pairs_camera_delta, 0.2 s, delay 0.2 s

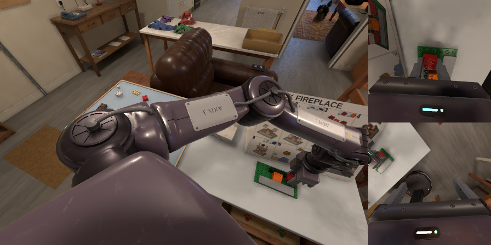R 515 238 170, 4 63 78, 51 66 -56, 110. L 428 220 604, 1 63 77, -43 70 -57, 30. Base. Head 54 50. Camera 636, 0 -64 -77

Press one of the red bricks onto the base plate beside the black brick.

R: position x=-1 y=+0 z=-1 rotation rx=+0.1 ry=+0.0 rz=+0.0 | L: position x=-1 y=+8 z=+8 grip=-30 | base forward=+0 left=+0 turn_left=+0.0
